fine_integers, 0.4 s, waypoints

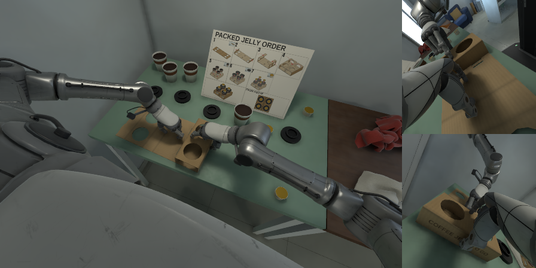R 431 199 50, -1 39 -92, -5 92 39, 49, tips 11 6 134, 16 97 135, 7 47 80, -11 44 71. L 422 346 7, 0 -1 -100, -6 100 -1, 29, tips 15 -20 122, 16 -83 123, 7 -47 81, -11 -43 71. Base. Head 28 57. Camera 113 34 667, 48 26 -84, 47 -88 0
43071,19928,5006,792,-30737,-6230,4945,1134,621,13367,1614,9667,13545,665,4703,8010,-1063,4372,7137,42160,34616,664,-876,31374,-123,2886,1465,-1988,12217,1637,-8276,12337,672,-4712,8058,-1065,-4330,7122,0,0,0,4936,9953

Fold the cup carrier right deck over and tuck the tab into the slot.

43158,20021,4419,797,-30716,-6252,3426,1234,1218,13366,1614,9363,13544,666,4705,8021,-1062,4373,7147,42092,34680,-236,-896,31399,36,3206,1465,-1892,12216,1529,-8934,12575,651,-4712,8003,-1066,-4327,7055,10,9,0,4928,9949
